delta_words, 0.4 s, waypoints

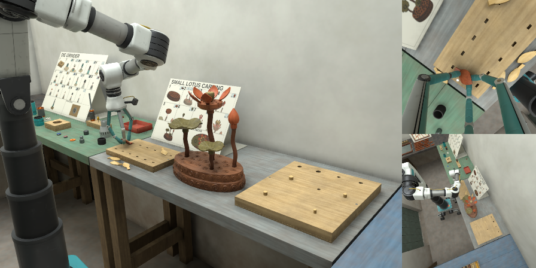R -350 493 1463, 5 100 8, -58 9 -81, 17, tips 0 -31 200, 6 3 200, -6 4 200. Base. Camera 543, -1 31 95, 100 4 0

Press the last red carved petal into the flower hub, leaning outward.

R up 4 away 2 close 2t500501500i499500500m502499500 B500500500
